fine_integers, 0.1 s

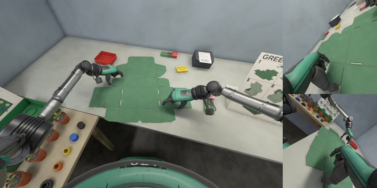R 416 -153 24, 5 20 -98, 17 96 21, 49, tips 15 3 124, 15 91 125, 6 44 74, -10 40 66, -21 39 60. L 600 176 23, 13 -14 -98, -63 75 -19, 52, tips 14 0 124, 15 -90 125, 6 -43 75, -10 -40 66, -21 -39 60. Base. Head 1 51. Camera 103 2 569, 58 2 -81, 2 -100 0
41597,-15280,2380,2695,30844,3241,4890,1492,328,12449,1521,9073,12512,618,4363,7426,-968,4012,6629,-2150,3913,6006,60004,17564,2328,-10518,28684,-2784,5228,1373,44,12422,1542,-9030,12509,597,-4339,7466,-967,-4013,6617,-2147,-3919,6003,0,0,0,240,8855

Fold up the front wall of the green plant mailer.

42026,-15958,3148,2431,30881,3382,4995,1347,232,12441,1525,9092,12511,619,4364,7436,-971,4013,6632,-2136,3913,6018,60231,17364,2790,-10739,28594,-2824,4686,1738,-534,12514,1546,-9050,12508,599,-4340,7476,-970,-4014,6619,-2133,-3918,6015,-2,9,0,244,8852
